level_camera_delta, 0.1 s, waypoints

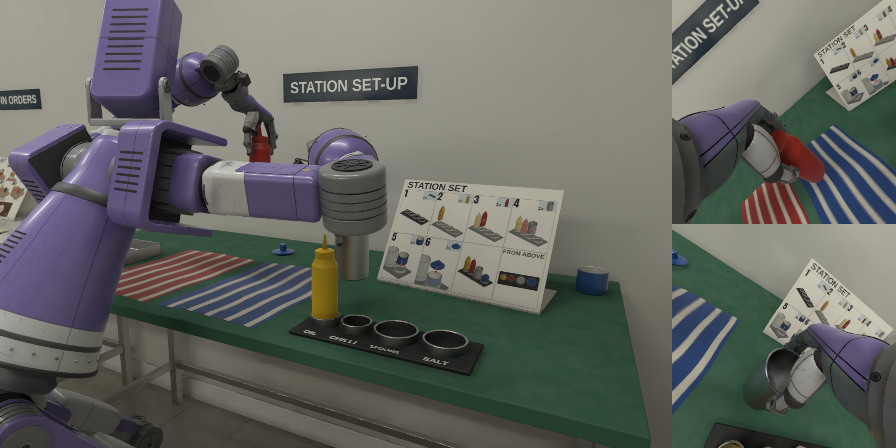R 37 233 1034, 0 100 0, 61 0 79, 69, tips 15 4 124, 24 88 125, 6 88 125, -10 43 56. L -192 48 1210, 0 100 0, -61 0 -79, 46, tips 15 -14 124, 24 -76 126, 6 -75 126, -10 -42 56. Base. Camera 402, 0 19 98, 100 0 0

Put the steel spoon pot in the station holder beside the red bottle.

R499499500501499500485t501519499i499491500m500490499r500500500 L499499500500500500485t501482497i499509498m500509497r500501500 B495483504
